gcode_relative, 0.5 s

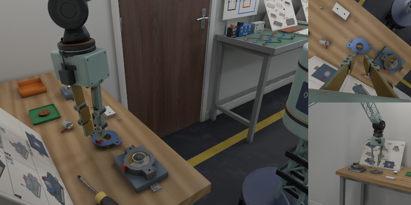R 890 -266 82, -1 2 -100, -47 88 2, 35. Base. Camera 1042 317 487, -47 -74 -49, -84 54 -2

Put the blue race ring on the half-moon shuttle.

G91 G1 X2.2 Y-3.7 Z-2.3 A0.0 B0.2 C-1.0 S34.6
